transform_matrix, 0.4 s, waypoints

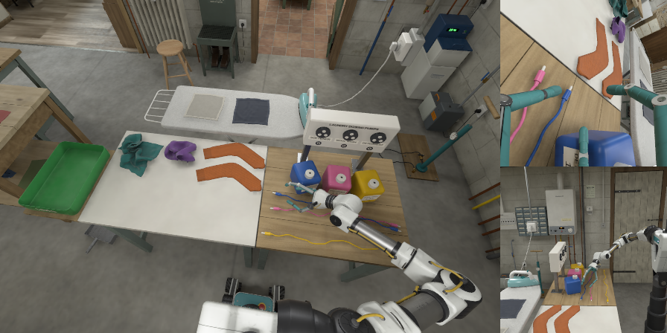R 569 -114 119, 40 71 -59, 89 -13 44, 80, tips 0 -46 200, 41 24 200, -41 23 200. Base. Camera 47 0 1146, 52 8 -85, 15 -99 -1
matrix: -0.233 0.888 0.397 0.569 0.695 -0.134 0.707 -0.114 0.680 0.441 -0.586 0.119; gripper: 0.080; thumb: 0.000 -0.046 0.200; index: 0.041 0.024 0.200; middle: -0.041 0.023 0.200
base: 0.000 0.000 0.000

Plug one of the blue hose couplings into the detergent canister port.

matrix: -0.141 0.885 0.443 0.586 0.702 -0.226 0.675 -0.126 0.698 0.406 -0.590 0.067; gripper: 0.043; thumb: 0.000 -0.025 0.200; index: 0.023 0.014 0.200; middle: -0.023 0.013 0.200
